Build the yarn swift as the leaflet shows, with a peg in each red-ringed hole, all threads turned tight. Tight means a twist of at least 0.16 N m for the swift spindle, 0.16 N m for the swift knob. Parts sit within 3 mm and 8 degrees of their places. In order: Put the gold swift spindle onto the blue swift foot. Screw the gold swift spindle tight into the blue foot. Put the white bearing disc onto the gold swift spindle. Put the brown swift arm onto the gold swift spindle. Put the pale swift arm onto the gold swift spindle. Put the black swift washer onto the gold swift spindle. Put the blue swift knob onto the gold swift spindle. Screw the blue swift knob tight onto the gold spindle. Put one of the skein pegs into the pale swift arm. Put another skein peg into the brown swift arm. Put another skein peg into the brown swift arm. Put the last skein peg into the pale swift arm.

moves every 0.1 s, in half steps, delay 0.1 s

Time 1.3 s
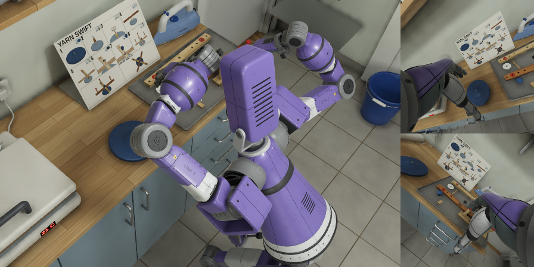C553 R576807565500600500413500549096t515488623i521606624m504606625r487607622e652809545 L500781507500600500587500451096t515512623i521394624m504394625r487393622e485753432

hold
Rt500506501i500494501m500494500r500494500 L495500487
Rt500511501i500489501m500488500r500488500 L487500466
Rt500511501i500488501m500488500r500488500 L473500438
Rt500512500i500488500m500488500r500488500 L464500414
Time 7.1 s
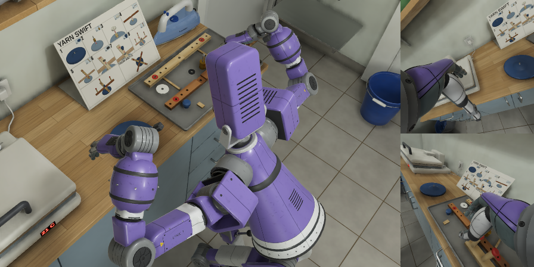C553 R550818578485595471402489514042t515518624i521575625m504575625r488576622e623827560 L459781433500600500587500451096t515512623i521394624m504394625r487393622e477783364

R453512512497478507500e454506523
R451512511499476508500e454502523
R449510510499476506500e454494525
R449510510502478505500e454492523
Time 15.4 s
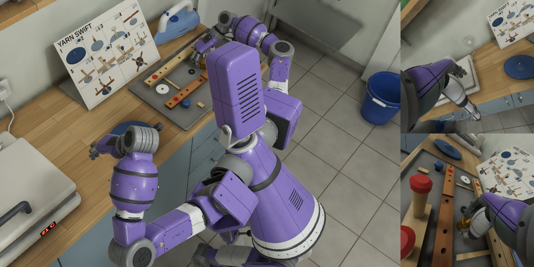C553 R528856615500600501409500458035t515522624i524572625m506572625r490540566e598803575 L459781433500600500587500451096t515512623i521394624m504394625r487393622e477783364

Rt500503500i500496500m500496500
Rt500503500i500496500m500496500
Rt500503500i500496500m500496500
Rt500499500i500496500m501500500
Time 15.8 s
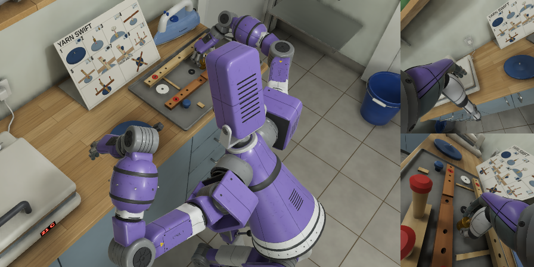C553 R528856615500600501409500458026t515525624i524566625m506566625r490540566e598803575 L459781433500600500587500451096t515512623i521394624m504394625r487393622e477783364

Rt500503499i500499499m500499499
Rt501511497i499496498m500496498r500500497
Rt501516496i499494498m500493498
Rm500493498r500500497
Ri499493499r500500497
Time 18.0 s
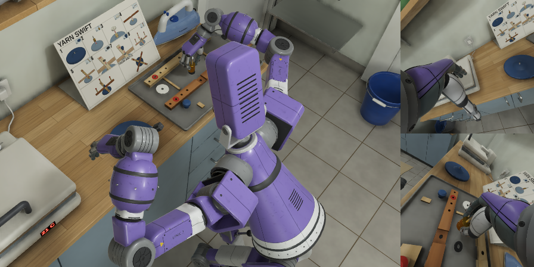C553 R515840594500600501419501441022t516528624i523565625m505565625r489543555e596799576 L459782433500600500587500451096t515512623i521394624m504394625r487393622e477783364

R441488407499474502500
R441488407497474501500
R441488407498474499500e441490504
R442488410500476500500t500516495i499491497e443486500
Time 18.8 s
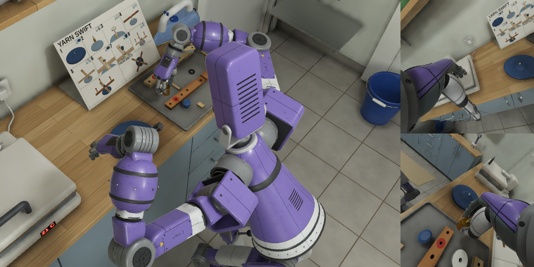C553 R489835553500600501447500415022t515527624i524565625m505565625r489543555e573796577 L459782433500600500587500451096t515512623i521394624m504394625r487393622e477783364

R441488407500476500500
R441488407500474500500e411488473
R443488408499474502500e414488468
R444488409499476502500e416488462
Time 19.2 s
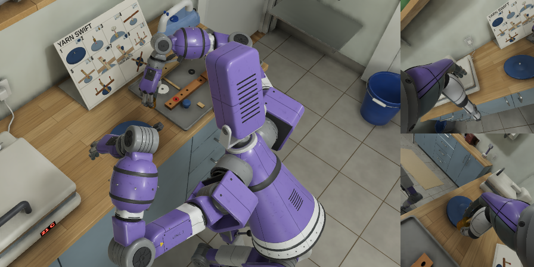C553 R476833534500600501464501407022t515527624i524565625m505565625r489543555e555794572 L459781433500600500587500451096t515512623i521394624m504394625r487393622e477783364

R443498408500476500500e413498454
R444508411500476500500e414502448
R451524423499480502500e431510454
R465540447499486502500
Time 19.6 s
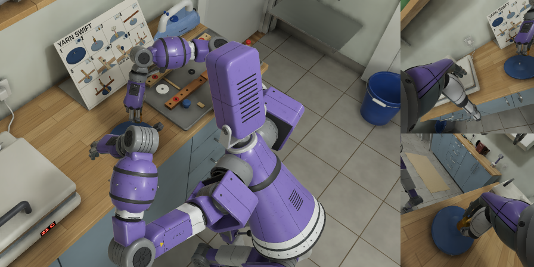C553 R465833515500600500481500402022t515527624i524565625m505565625r489543555e537793563 L459781433500600500587500451096t515512623i521394624m504394625r487393622e477783364

R482548472499492502500
R493544490
R499526497
R501512498500500500500
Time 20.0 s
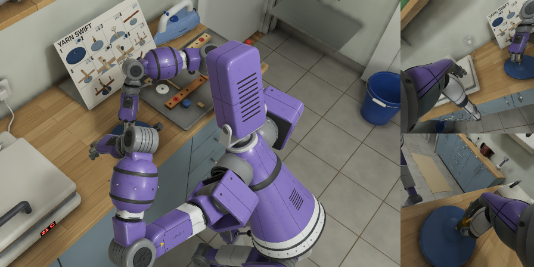C553 R461843510500600500486500401022t515527624i524565625m505565625r489543555e530797558 L459782433500600500587500451096t515512623i521394624m504394625r487393622e477782364

hold
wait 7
R502500501
R504504502
R504506502
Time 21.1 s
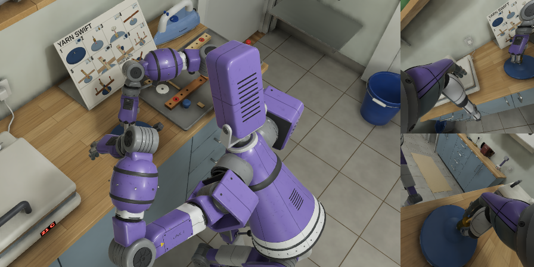C553 R461843509500600500486500401022t515527624i524565625m505565625r489543555e530798558 L459781433500600500587500451096t515512623i521394624m504394625r487393622e477782364

R504508502
R502508501
R500508500
R500508500
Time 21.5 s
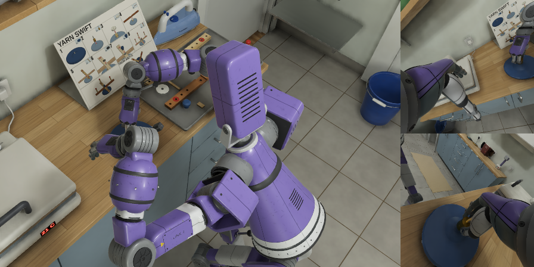C553 R462845510500600500486500401022t515527624i524565625m505565625r489543555e531799559 L459781433500600500587500451096t515512623i521394624m504394625r487393622e477782364

R500510500
R502508501
R500506500
hold
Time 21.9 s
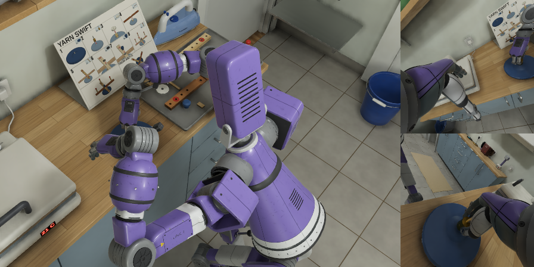C553 R462847510500600500486500401022t515528624i524565625m505565625r489543555e531801559 L459781433500600500587500451096t515512623i521394624m504394625r487393622e477782364

R500498500
hold
hold
hold
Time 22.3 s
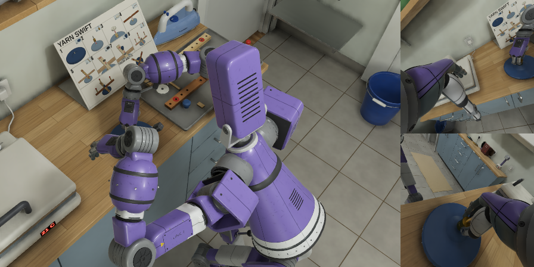C553 R462848510500600500486500401022t515528624i524565625m505566625r489543555e531801559 L459781433500600500587500451096t515512623i521394624m504394625r487393622e477782364

hold
hold
R502498501500510500500
R502498501500522500500
R502498501500540500500
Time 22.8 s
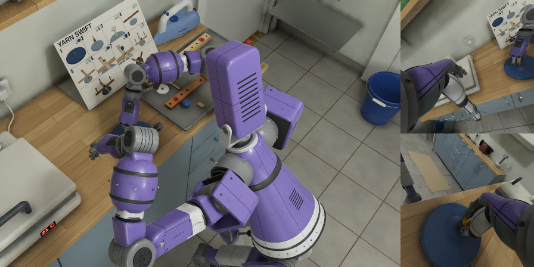C553 R462848510500600500483500401022t514528624i524565625m505566625r489543555e531801559 L459781433500600500587500451096t515512623i521394624m504394625r487393622e477782364

R502498501500558500500
R502498501500576500500e542464528
R502498501500584500500e542442523
R502498501499586502500
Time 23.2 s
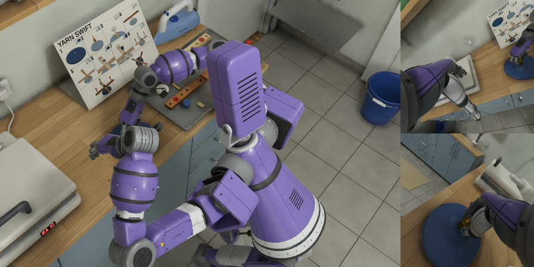C553 R462848509500600501440501420022t514528624i524565625m505566625r489543555e538797564 L459781433500600500587500451096t515512623i521394624m504394625r487393622e477782364

R502498501499580502500
R502498501500578500500
R502498501500580500500e493484492
R502498501500586500500
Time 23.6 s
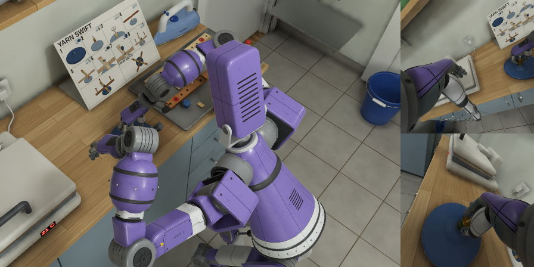C553 R462848509500600501406500465022t514528624i524565625m505566625r489543555e542786565 L459781433500600500587500451096t515512623i521394624m504394625r487393622e477782364

R502498501500596500500
R503498499500602500500e444484455
R503498499502608501500
R502498501503610499500e427488432
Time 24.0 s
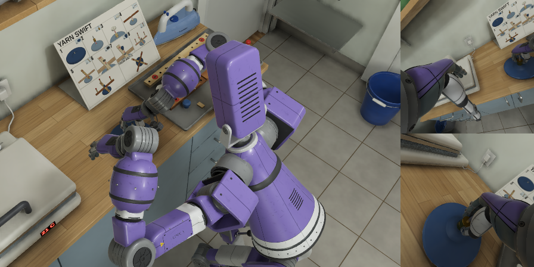C553 R462848509500600499403500524022t514529624i524566625m505566625r489543555e535785560 L459781433500600500587500451096t515512623i521394624m504394625r487393622e477782364

R502498501503610499500
R500498500503610499500e432506423
R501498498503608499500e442506425
R503500499501608498500e450490421
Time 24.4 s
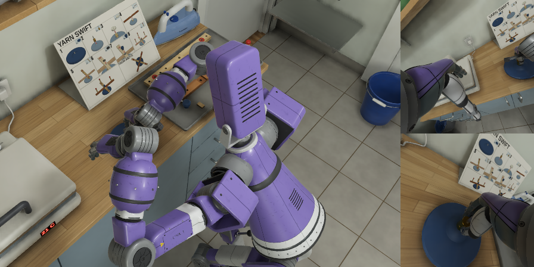C553 R462848509500600500457500590022t515528624i524565625m505566625r489543555e521784546 L459781433500600500587500451096t515512623i521394624m504394625r487393622e477782364

R503498499501594498500e463476426
R503498499503552499500
hold
R503498499500500500500
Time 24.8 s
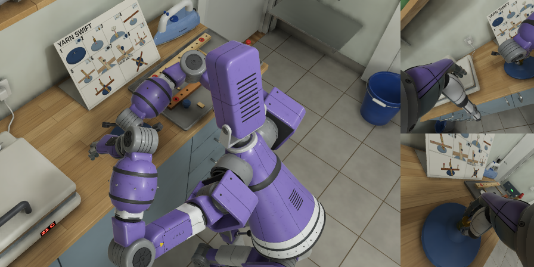C553 R462848509501600501509499600022t515528624i524565625m505566625r489543555e513782532 L459782433500600500587500451096t515512623i521394624m504394625r487393622e477782364

hold
R500498500500500500500
hold
hold
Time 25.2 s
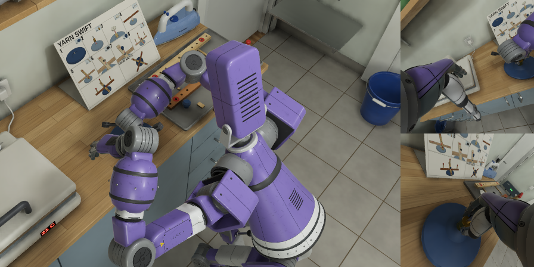C553 R462848509501600501509499600022t515528624i524565625m505565625r489543555e513782532 L459781433500600500587500451096t515512623i521394624m504394625r487393622e477782364

hold
R500498500500500500500
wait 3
R503498499500498500500t502512497i498492498m501493498
R503500499500494500500t501505499i499497499m500497499
R503500499498484499500t500499500i500501500m500501500
R503500499498470499500t499499500i500501500
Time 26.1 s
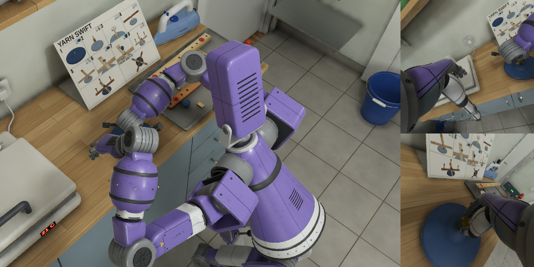C553 R462848509500600501506499600023t516527624i524566625m506566625r489543555e513782532 L459781433500600500587500451096t515512623i521394624m504394625r487393622e477782364

R502500501500436500500t499498500i500501500m500502500
R499500502499404502500t499498500i500502500m500502500e544476559
R502500501499386502500t500497500m500503500
R502500501500384500500t500498500i500502500r500499502e567490581
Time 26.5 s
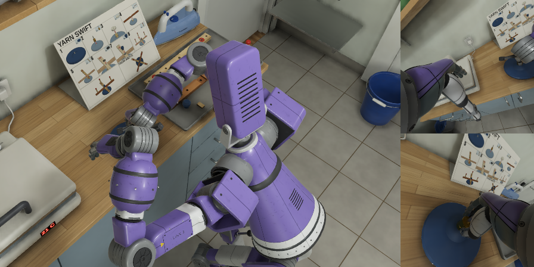C553 R462848509500600500465500594028t515526624i524568625m505568625r489543555e518779540 L459781433500600500587500451096t515512623i521394624m504394625r487393622e477782364

R502500501500384500500r500499505e572498579
R499500502498384499500t500499500r501498506
R501500503498386499500m501501500r501498506e574514569
R501500503498390499500i500501500r500499505e558508546
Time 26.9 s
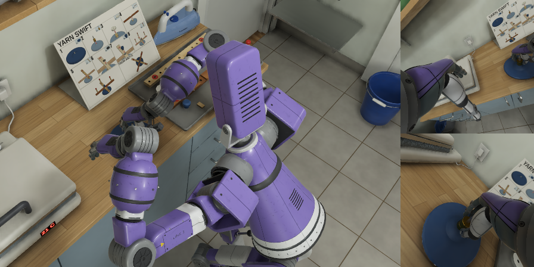C553 R462848509501600501404500527032t515524624i524570625m506570625r490541561e532779556 L459781433500600500587500451096t515512623i521394624m504394625r487393622e477782364

R499500502497400501500r500500504e545500531
R497498501497416503500
R497498501497424501500
R497500501498424499500e501568518
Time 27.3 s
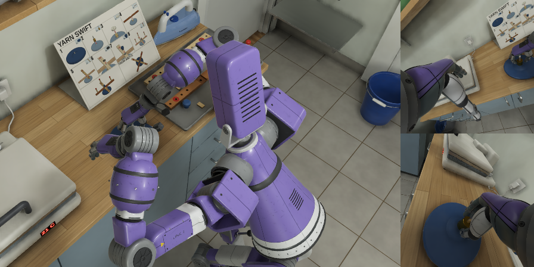C553 R462848509500600501406500466033t515523624i524571625m506571625r490540565e542780563 L459781433500600500587500451096t515512623i521394624m504394625r487393622e477782364

R497500501500422500500e490600513
R498502504500420500500e475606497
R499502502500408500500
R500504500500396500500
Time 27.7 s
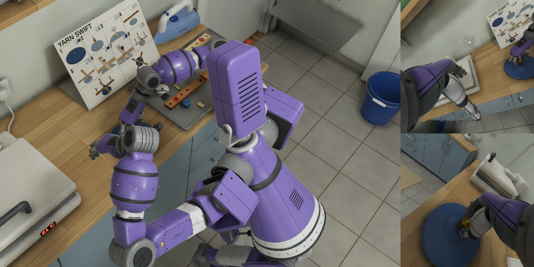C553 R462847510500600501445500416033t515523624i524571625m506571625r490541566e540797565 L459781433500600500587500451096t515512623i521394624m504394625r487393622e477782364

R498500499500388500500
R498500499500386500500
R499500497500420500500
hold
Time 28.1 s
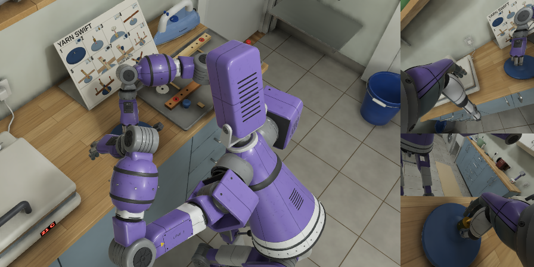C553 R462848510499600499512499401033t515523624i524571625m506571625r490541566e525805553 L459781433500600500587500451096t515512623i521394624m504394625r487393622e477782364

R500500500503492499500
hold
R500500500
Ri500498500m500499500
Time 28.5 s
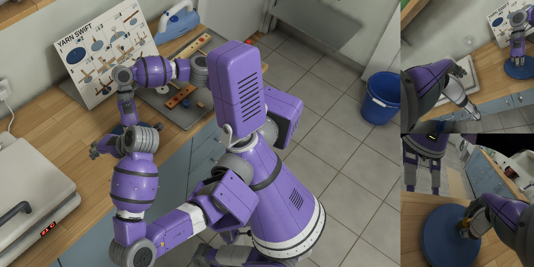C553 R462848509500600499526499404033t515523624i524571625m506571625r490541566e522805550 L459781433500600500587500451096t515512623i521394624m504394625r487393622e477782364

R500500500502502501500t500504500i500495500m500495500
R500500500502504501500
R500500500500504500500i500495500m500495500
R500500500500506500500t500498500i500495500m500495500e504494506
